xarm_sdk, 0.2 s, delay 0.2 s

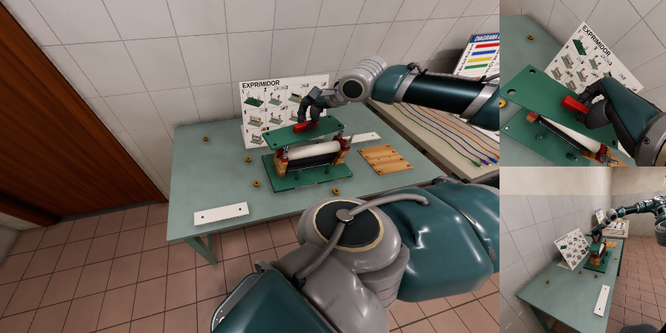R 317 -515 246, 2 0 -100, 92 -39 2, 13, tips 14 32 124, 23 59 126, 6 60 125, -10 42 56, -22 41 51. Base. Head -43 52. Camera 105 -58 606, 45 -42 -79, -68 -73 0
arm.set_servo_cartesian([317.1, -514.5, 245.5, 179.1, -0.6, 67.2])
arm.set_gripper_position(111)
arm.move_thumb(14.2, 31.9, 124.2)
arm.move_index(23.2, 59.1, 125.7)
arm.move_middle(5.8, 59.8, 125.1)
arm.move_ring(-10.3, 41.8, 56.1)
arm.move_little(-21.8, 41.2, 51.3)
base.move(0.0, 0.0, 0.0)
head.move(-43.0, 51.6)

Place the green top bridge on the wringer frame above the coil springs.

arm.set_servo_cartesian([281.0, -561.9, 247.7, 179.2, -0.4, 59.3])
arm.set_gripper_position(0)
arm.move_thumb(17.5, 56.1, 115.3)
arm.move_index(21.6, 46.8, 121.4)
arm.move_middle(5.3, 50.1, 120.7)
arm.move_ring(-10.0, 41.6, 56.2)
arm.move_little(-21.2, 40.8, 51.7)
